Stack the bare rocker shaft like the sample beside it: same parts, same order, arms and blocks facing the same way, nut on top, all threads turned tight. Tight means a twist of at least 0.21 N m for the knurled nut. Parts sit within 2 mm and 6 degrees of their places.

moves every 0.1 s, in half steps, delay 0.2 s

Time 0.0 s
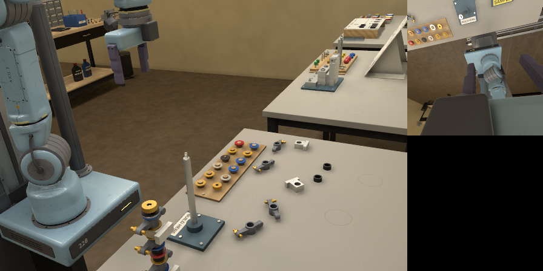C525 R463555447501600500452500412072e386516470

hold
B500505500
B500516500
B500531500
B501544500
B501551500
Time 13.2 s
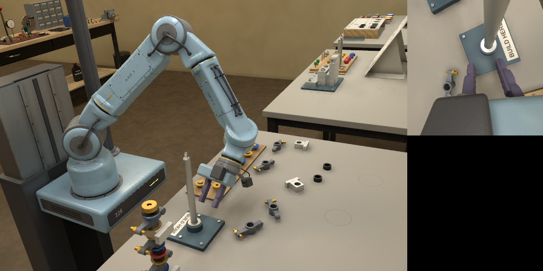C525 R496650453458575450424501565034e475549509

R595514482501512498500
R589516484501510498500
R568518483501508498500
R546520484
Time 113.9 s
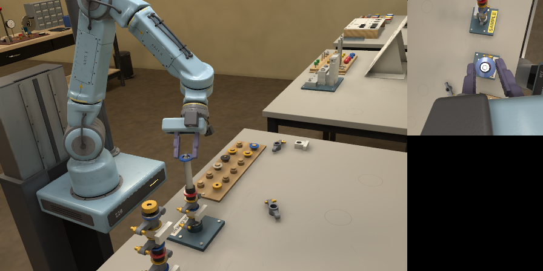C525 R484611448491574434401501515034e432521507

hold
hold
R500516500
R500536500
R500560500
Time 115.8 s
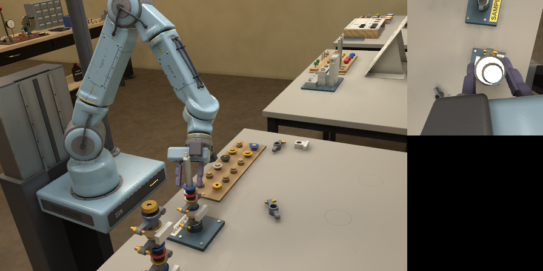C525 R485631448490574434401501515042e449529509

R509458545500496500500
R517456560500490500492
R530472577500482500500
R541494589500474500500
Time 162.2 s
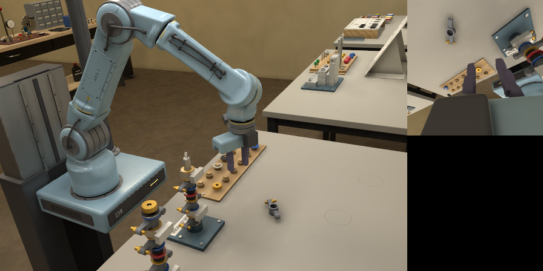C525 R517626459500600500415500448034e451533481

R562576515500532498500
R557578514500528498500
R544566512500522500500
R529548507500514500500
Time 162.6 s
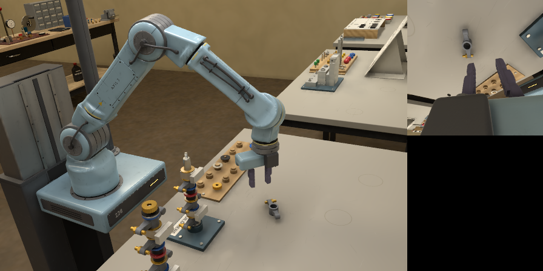C525 R532643463500600500404500471034e467546481

R515524502
R504508499500502498500
hold
hold
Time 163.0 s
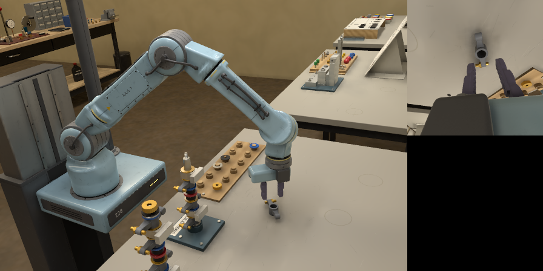C525 R539654465500600500402500482034e476555482

R500524500
R500546500
R502548500
R500540500
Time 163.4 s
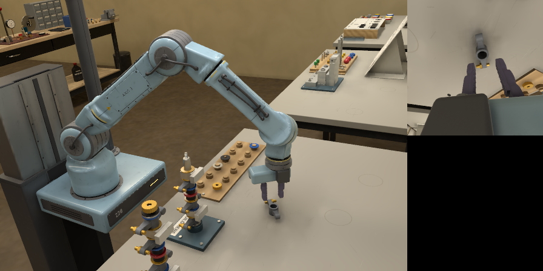C525 R539656465501600499402501483034e477555482

R498524500
R496512501
R498504499
hold
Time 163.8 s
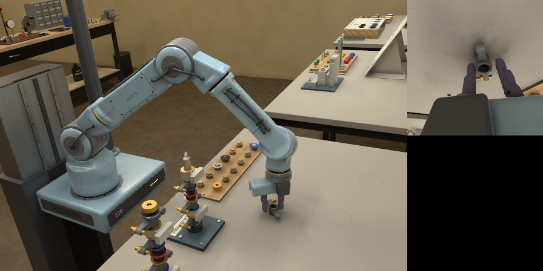C525 R539665465501600499402501483034e480560481

R500500500
R500498500500500500483
hold
R500500500
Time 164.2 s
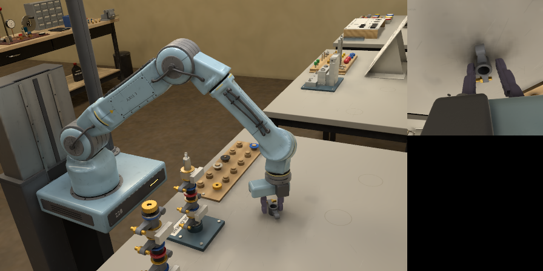C525 R539665465501600499402501483034e480560481

hold
hold
hold
R500486500
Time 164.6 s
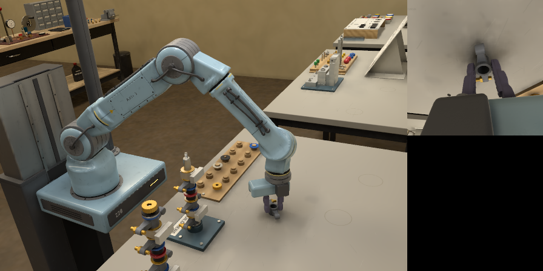C525 R539665465501600499402501483027e480560481

R498468500500496500500
R493452498500482500500
R489444497500470500500
R484444494500466500500
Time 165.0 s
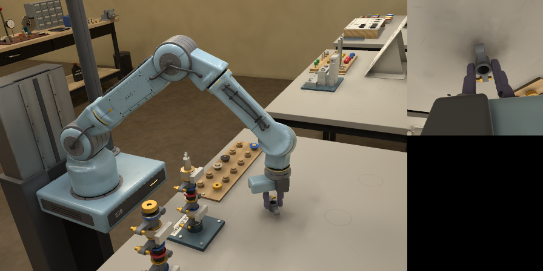C525 R538661465501600499402501480027e478558481

R478448495500464500500
R473454492500462502500
R473456492500462502500
R471460493500464500500
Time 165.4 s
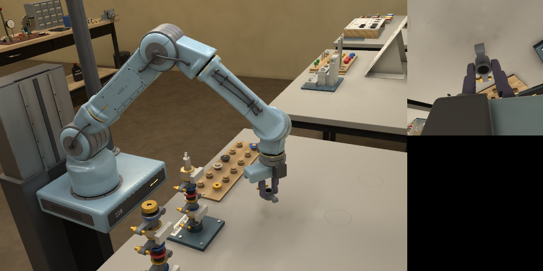C525 R534649464501600499411501455027e472550480

R472462495500466500500
R472464495500466500500
R474464494500464500500
R472464495500464500500
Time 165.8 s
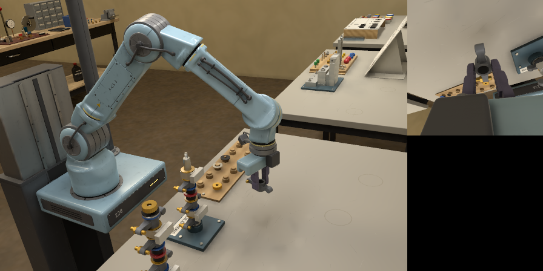C525 R528641462501600500426500432027e464544478

R472464495500464500500
R472466495500464500500
R474464494500464500500
R474466494500464500500
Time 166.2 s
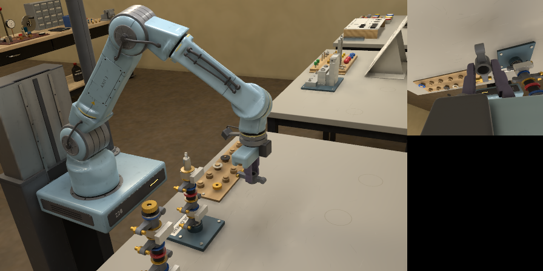C525 R522633461501600499448500415027e456538476

R474468496500464502500
R474466494498464500500
R474464494500464500500
R474464496500466500500
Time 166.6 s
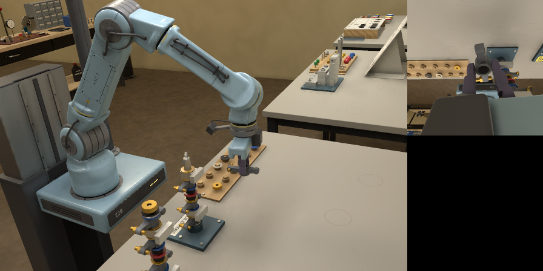C525 R516626460501600500473500404027e449534476

R476466494500466500500
R474466494500464500500
R473466492500464500500
R474466494500464502500e467486498
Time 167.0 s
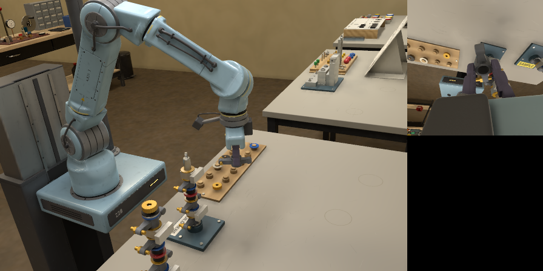C525 R510618459501600499500499400027e441529476

R473464492500464500500
R473466492500464500500
R473466492500464500500
R471468491500466500500
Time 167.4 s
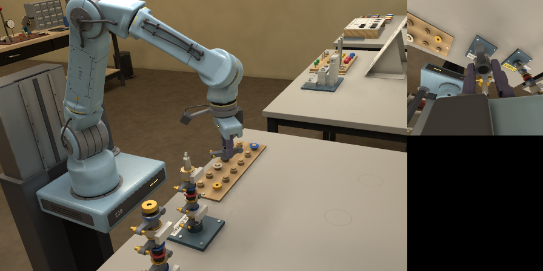C525 R504611457501600499528499404027e434526476

R467468492500464500500
R463470493500464500500
R461474491500464500500
R456480490500464500500
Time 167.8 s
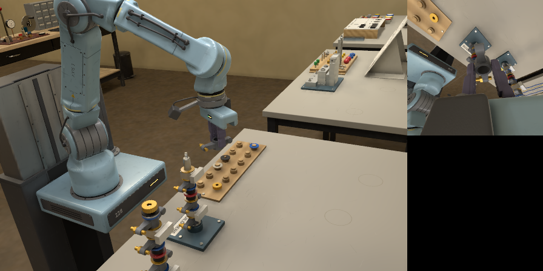C525 R498604455501600499553499415027e427523479

R454488491500464500500
R450498490500466500500
R448504490500466500500
R450510490500468500500
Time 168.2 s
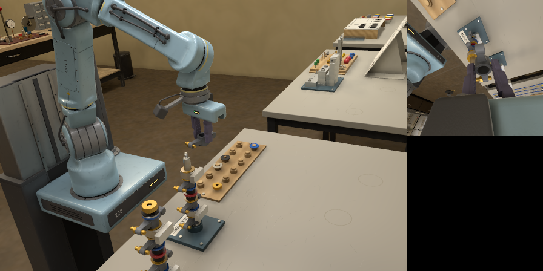C525 R488600453501600499574499432027e419520483

R458514490500472500500
R476508494498484500500
hold
hold
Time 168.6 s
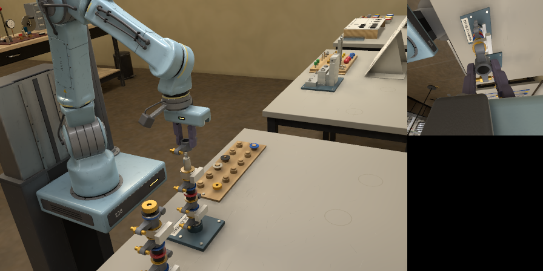C525 R478603451501600499587499450027e414518488

R500500500
R500502500
R500514500
R500526500
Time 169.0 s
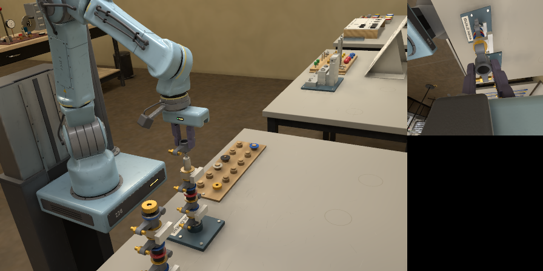C525 R478603451501600499587499451027e413518488

R500526498500498500500
R498518500
R498512500
R500510500
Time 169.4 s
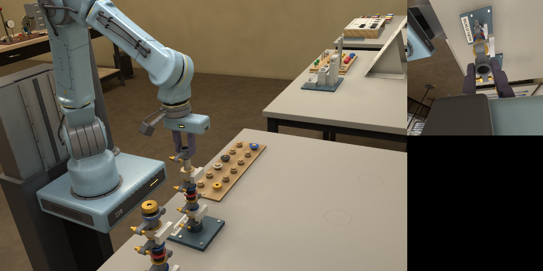C525 R478608451500600499587499452027e414519486

R500508500
hold
hold
hold
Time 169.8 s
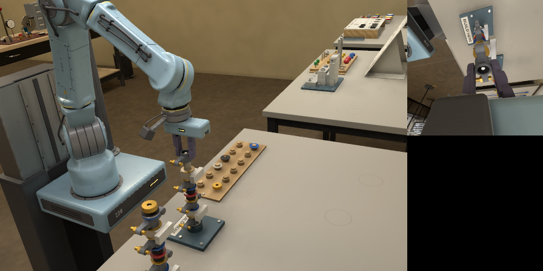C525 R478610451500600499587499452027e415519485

R500508500
R500518500
R502526500
R500524500
R500514500
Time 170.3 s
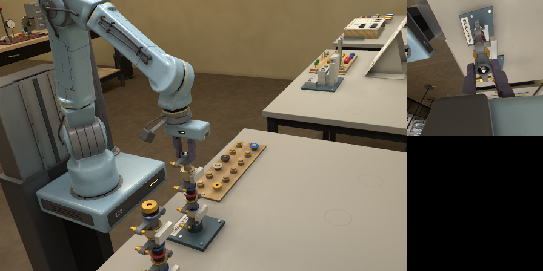C525 R478612451501600499587499451027e416519484

R500504500
hold
hold
R500500500
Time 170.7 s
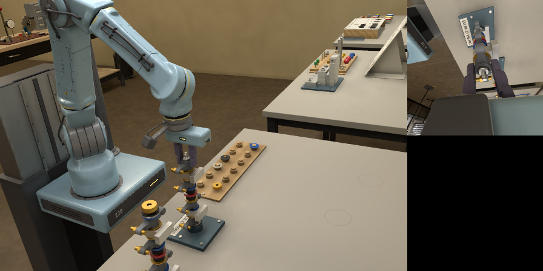C525 R478616451501600499587499452027e417520482

R500504500500500500510
R498504500500500500508
R496500501
hold
R498500500
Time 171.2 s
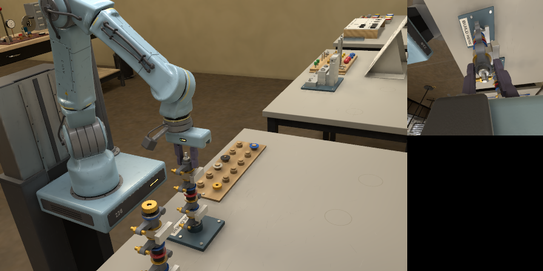C525 R478616451500600499588499452034e417520482

hold
hold
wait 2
R500484500
R500466502
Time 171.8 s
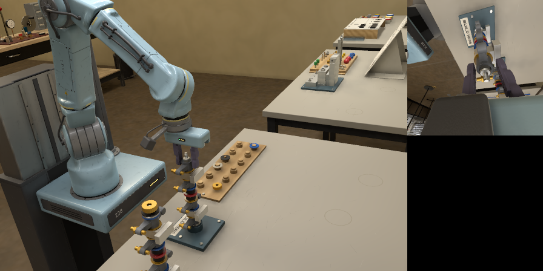C525 R477616451501600499587499452035e417520482

R502450508
R508444516500500500507
R521458540
R531484566
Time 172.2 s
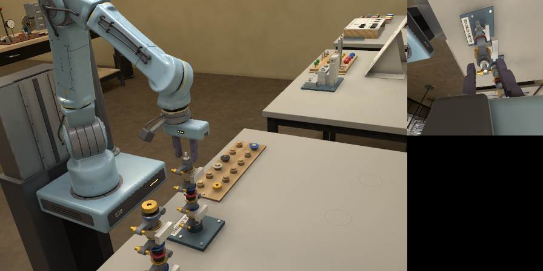C525 R477610452501600499587499452035e415519486

R540506583
R541520589
R541530589
R541534589
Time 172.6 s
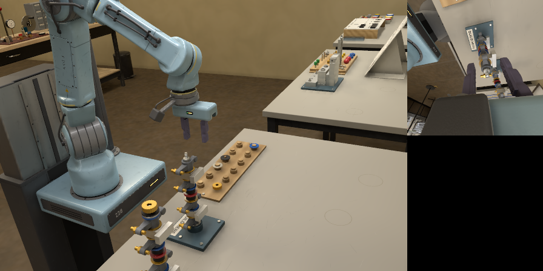C525 R483605465501600499587499452042e415518491

R541538587
R541542587
R541542587502500500500
R540542585e563522486
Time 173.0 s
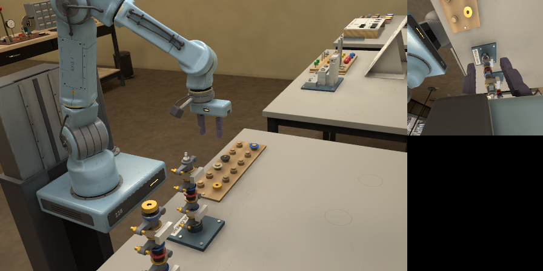C525 R492612484501600499587499451042e422520489

R539542581
R540544583
R540544585
R541542587
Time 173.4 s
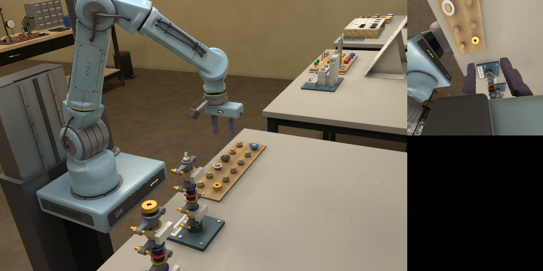C525 R501622503500600500587499451042e436524487

R540540583
R540540585
R540538585
R541538587
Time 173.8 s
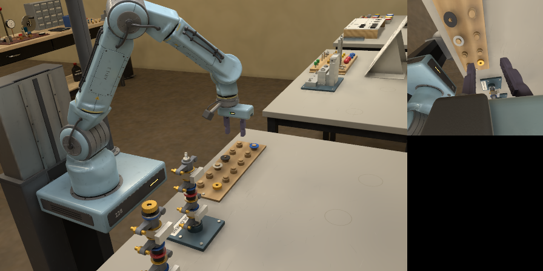C525 R510631522500600500587499451042e452532492

R539540589
R538542585
R537542581
R537546579
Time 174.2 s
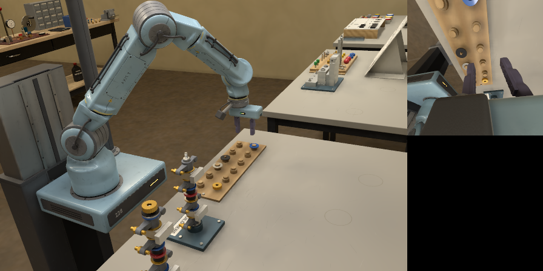C525 R519640541501600500587499451042e466541501

R528542561
R519536541
R509520520
hold
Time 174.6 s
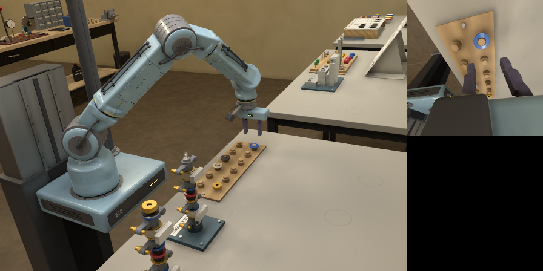C525 R527649557500600500588499452042e476552513

hold
hold
R502524500
R502546500
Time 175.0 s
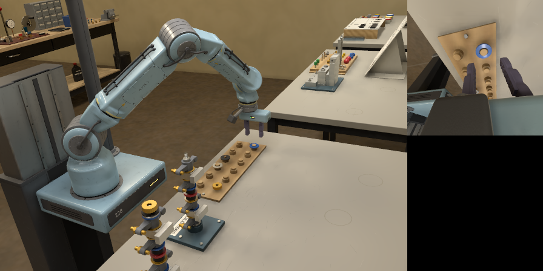C525 R528652560501600500587499452042e478554515

R502552500
R500540498
R500526498
R502514500
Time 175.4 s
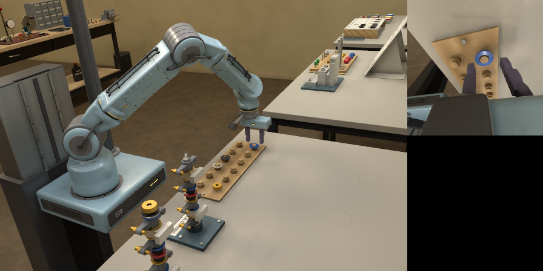C525 R528659560501600500588499452042e481558516

R502504500
hold
R501500498500500500483
hold
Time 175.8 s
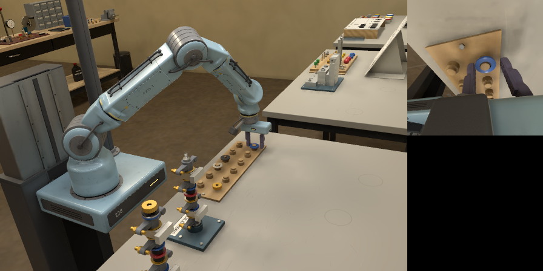C525 R528663559501600500587499452042e483560516

hold
hold
hold
hold
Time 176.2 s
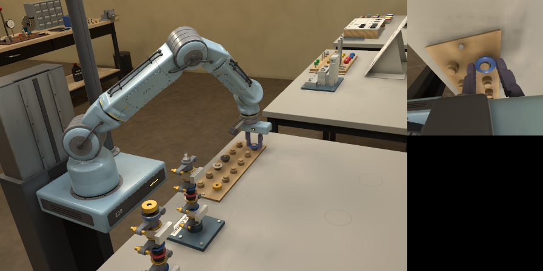C525 R528663559501600500588499452034e483560516

R500484500e496494493
R499464496500502500500e489482488
R491446480500510500500e474462480
R479436460500518500500e462446471
